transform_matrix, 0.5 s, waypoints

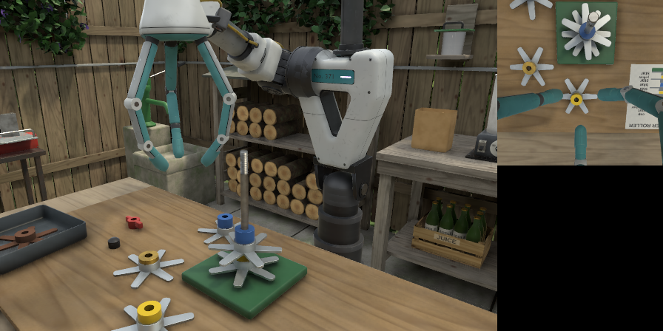R 605 117 245, -1 0 -100, 42 91 -1, 49, tips 0 -31 199, 27 16 200, -27 16 200. Base. Camera 873 512 376, -67 -68 -29, -71 70 -1
matrix: -0.905 0.425 -0.009 0.605 0.425 0.905 -0.002 0.117 0.007 -0.005 -1.000 0.245; gripper: 0.049; thumb: 0.000 -0.031 0.199; index: 0.027 0.016 0.200; middle: -0.027 0.016 0.200
base: 0.000 0.000 0.000

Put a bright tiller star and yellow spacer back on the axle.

matrix: -0.905 0.425 0.001 0.672 0.425 0.905 -0.004 0.113 -0.002 -0.003 -1.000 0.061; gripper: 0.050; index: 0.027 0.015 0.200; middle: -0.027 0.016 0.199
